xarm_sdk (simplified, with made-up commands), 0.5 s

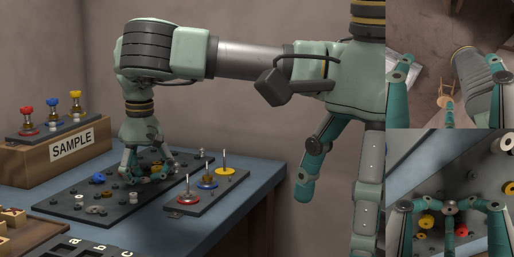R 224 -672 9, 0 0 -100, 78 -62 0, 29, tips 0 -23 132, 20 11 132, -19 11 132. L 444 87 258, 0 0 -100, 0 -100 0, 142, tips 0 82 147, 71 -41 147, -71 -41 147. Base. Camera 826 362 468, -56 -78 -28, -81 59 -2
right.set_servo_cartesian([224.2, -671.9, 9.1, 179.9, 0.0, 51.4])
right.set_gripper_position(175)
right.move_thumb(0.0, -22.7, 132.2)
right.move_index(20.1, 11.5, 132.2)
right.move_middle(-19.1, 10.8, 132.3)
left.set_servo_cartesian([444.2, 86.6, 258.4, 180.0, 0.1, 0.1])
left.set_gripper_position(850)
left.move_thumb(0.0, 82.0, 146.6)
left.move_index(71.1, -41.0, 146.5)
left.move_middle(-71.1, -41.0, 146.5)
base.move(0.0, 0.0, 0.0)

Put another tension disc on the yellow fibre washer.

right.set_servo_cartesian([223.1, -671.6, 34.1, 180.0, 0.0, 52.9])
right.set_gripper_position(84)
right.move_thumb(0.0, -19.3, 129.8)
right.move_index(14.1, 8.5, 129.2)
right.move_middle(-13.1, 7.8, 129.3)
left.set_servo_cartesian([444.3, 86.0, 258.4, 179.9, 0.1, 0.1])
base.move(0.1, 0.0, 0.0)
